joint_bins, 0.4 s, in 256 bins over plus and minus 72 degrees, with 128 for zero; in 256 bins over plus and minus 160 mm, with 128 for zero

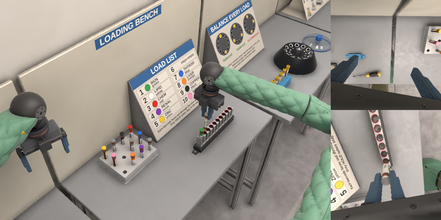R joints 124 73 -110 106 103 -99 111, 679 -515 186, 0 0 -100, -98 -21 0, 17. L joints 122 35 -97 97 -63 98 -117, 733 100 328, 0 0 -100, 0 -100 0, 110. Torso joints 524. Camera 20 192 1142, 57 -43 -70, -60 -80 0

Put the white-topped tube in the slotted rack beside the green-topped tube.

126 130 124 130 125 134 128 17 128 128 128 128 128 128 128 255 128
